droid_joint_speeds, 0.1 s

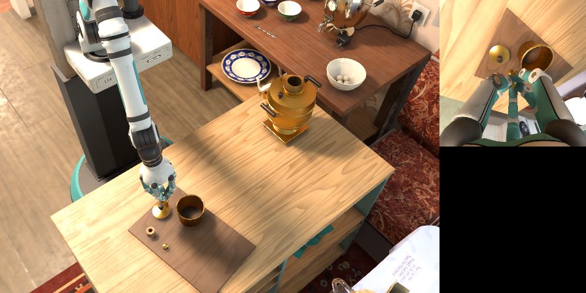R joints 14 32 114 11 23 -16, 568 -110 143, 21 3 -98, 97 -13 21, 4, tips 0 -9 147, 15 -5 145, 5 7 146, -7 11 146, -12 -5 146. Torso joints 712. Base. Camera 1251 -443 1373, -47 38 -80, 61 79 2

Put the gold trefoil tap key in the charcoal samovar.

[-0.45, -0.31, 0.42, -0.17, -0.23, 0.67, 1.00, 0.000, 0.000, 0.000, 0.000, 0.000, 0.000, -0.011, 0.000, -0.010, -0.005, -0.012, -0.008, 0.000, 0.000, 0.000, 0.000, 0.000, 0.000, 0.00]
